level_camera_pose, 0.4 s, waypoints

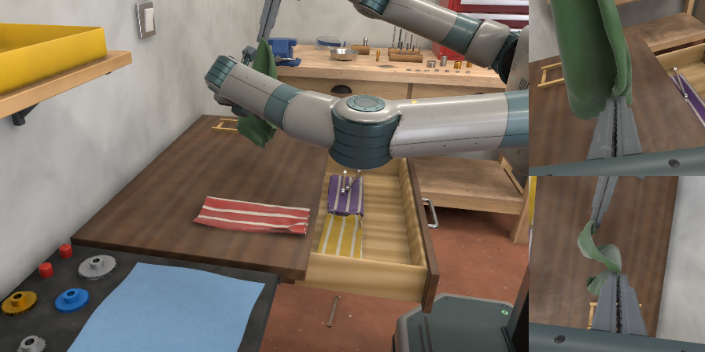R -3 186 1200, -27 95 -13, -94 -24 23, 3. L -7 360 1086, 27 57 78, 94 2 -35, 2. Base. Camera 1333, 0 45 89, 100 -1 0
R499546550473595487406476523003 L498590521527557578594502465002 B500500500

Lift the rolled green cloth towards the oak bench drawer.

R499547555471595488406474523000 L495584517519569570595505469002
